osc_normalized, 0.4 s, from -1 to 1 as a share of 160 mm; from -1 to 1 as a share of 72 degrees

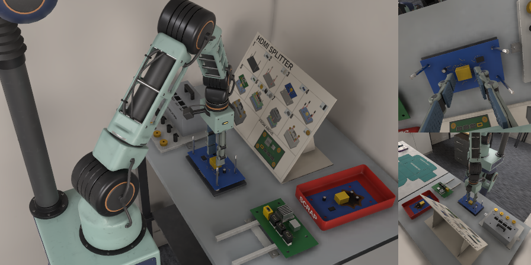R 423 240 922, 1 1 -100, 0 100 1, 43. Base. Camera -137 -770 1970, 34 69 -64, 89 -45 0

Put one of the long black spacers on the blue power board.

[-0.044, 0.285, 0.418, 0.001, -0.002, 0.000, 0.57, 0.000, 0.000, 0.000]
